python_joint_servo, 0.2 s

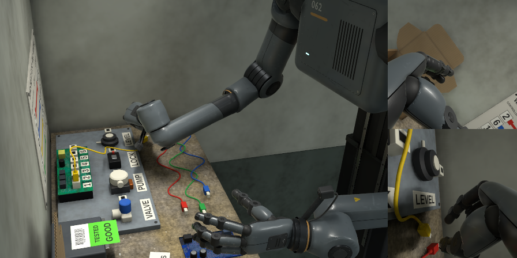R joints -3 22 -13 85 -39 -96 60, 394 -488 61, -49 -48 -73, 52 -83 19, 10, tips 17 27 124, 25 65 125, 6 43 75, -13 40 67. L joints -30 30 -26 119 19 16 84, 446 138 218, 47 -88 8, -88 -47 -4, 96, tips 17 13 122, 29 -106 123, 6 -107 125, -18 -107 121. Torso joints 791. Base. Camera 788 773 788, -36 -80 -49, -92 40 2
right.servo_j([-0.054, 0.380, -0.219, 1.479, -0.674, -1.679, 1.042])
right.gripper.move(0.010)
right.move_thumb(0.017, 0.027, 0.124)
right.move_index(0.025, 0.065, 0.125)
right.move_middle(0.006, 0.043, 0.075)
right.move_ring(-0.013, 0.040, 0.067)
left.servo_j([-0.517, 0.515, -0.456, 2.080, 0.339, 0.275, 1.463])
left.gripper.move(0.096)
left.move_thumb(0.017, 0.013, 0.122)
left.move_index(0.029, -0.106, 0.123)
left.move_middle(0.006, -0.107, 0.125)
left.move_ring(-0.018, -0.107, 0.121)
torso.move(0.791)
base.move(0.000, 0.000, 0.000)

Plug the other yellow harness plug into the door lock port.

right.servo_j([-0.058, 0.380, -0.219, 1.476, -0.672, -1.666, 1.050])
right.gripper.move(0.011)
